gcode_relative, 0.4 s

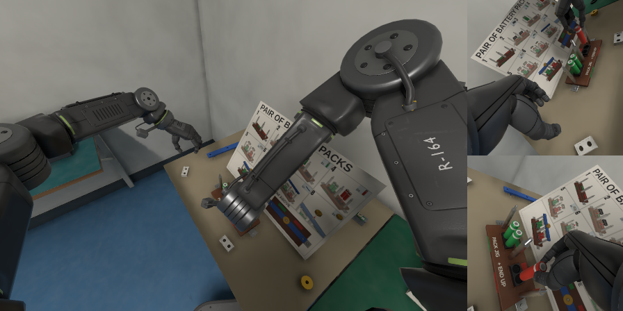R 389 -52 111, 0 -1 -100, 93 -36 1, 6, tips 13 26 104, 13 52 105, 6 37 53, -8 36 47, -18 35 42. L 585 125 146, 0 0 -100, 6 100 0, 41, tips 13 -13 104, 18 -66 105, 3 -66 105, -10 -66 102, -23 -68 92. Base. Camera 134 -3 600, 67 -5 -74, -7 -100 0

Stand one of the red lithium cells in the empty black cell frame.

T1 G91 G1 X-0.5 Y0.2 Z-3.2 A0.3 B-0.2 C-0.1 S0.0
T1 M100 (thumb) -1.0 0.0 0.1
T2 G91 G1 X0.0 Y-0.6 Z0.1 A0.0 B0.0 C0.0 S40.7
